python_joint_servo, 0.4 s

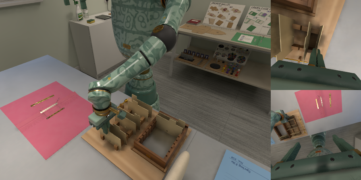R joints 128 17 -98 92 -94 111 -143, 410 -35 1269, 0 0 -100, 0 -100 0, 110. L joints 76 24 -109 50 113 -70 -40, 557 255 836, 0 0 -100, 100 5 0, 1. Torso joints 410. Base. Camera 802 623 1389, -60 -51 -62, -65 76 0
right.servo_j([2.231, 0.290, -1.719, 1.607, -1.634, 1.934, -2.491])
right.gripper.move(0.110)
left.servo_j([1.327, 0.424, -1.903, 0.880, 1.971, -1.216, -0.698])
left.gripper.move(0.001)
torso.move(0.410)
base.move(0.000, 0.000, 0.000)

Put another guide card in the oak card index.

right.servo_j([2.232, 0.290, -1.718, 1.608, -1.634, 1.934, -2.490])
left.servo_j([1.363, 0.453, -1.903, 0.943, 1.973, -1.244, -0.658])
left.gripper.move(0.000)
